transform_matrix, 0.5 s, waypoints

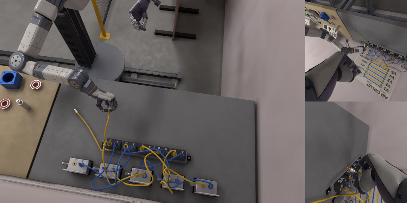R 471 -630 130, 31 -66 -69, 86 50 -10, 0, tips 18 36 106, 19 57 108, 6 45 62, -10 43 56, -22 42 50. L 539 -250 332, 54 -84 4, 72 48 50, 0, tips 12 -51 120, 19 -46 124, 3 -52 125, -13 -51 122, -28 -53 109. Base. Camera 790 -933 1184, -12 37 -92, 96 28 -1
right matrix: -0.411 0.858 0.307 0.471 0.558 0.503 -0.660 -0.630 -0.721 -0.100 -0.685 0.130; gripper: 0.000; thumb: 0.018 0.036 0.106; index: 0.019 0.057 0.108; middle: 0.006 0.045 0.062; ring: -0.010 0.043 0.056; little: -0.022 0.042 0.050
left matrix: 0.443 0.719 0.536 0.539 0.246 0.478 -0.843 -0.250 -0.862 0.505 0.035 0.332; gripper: 0.000; thumb: 0.012 -0.051 0.120; index: 0.019 -0.046 0.124; middle: 0.003 -0.052 0.125; ring: -0.013 -0.051 0.122; little: -0.028 -0.053 0.109
base: 0.000 0.000 0.000

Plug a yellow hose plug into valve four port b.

right matrix: -0.213 0.940 0.265 0.550 0.332 0.325 -0.886 -0.664 -0.919 -0.101 -0.381 0.135; thumb: 0.020 0.056 0.093; index: 0.023 0.037 0.093; middle: 0.006 0.045 0.063; little: -0.021 0.041 0.051
left matrix: 0.443 0.719 0.536 0.539 0.245 0.478 -0.844 -0.250 -0.863 0.505 0.035 0.332; gripper: 0.001; thumb: 0.018 -0.067 0.112; index: 0.020 -0.036 0.118; middle: 0.005 -0.043 0.121; ring: -0.013 -0.052 0.122; little: -0.027 -0.053 0.109
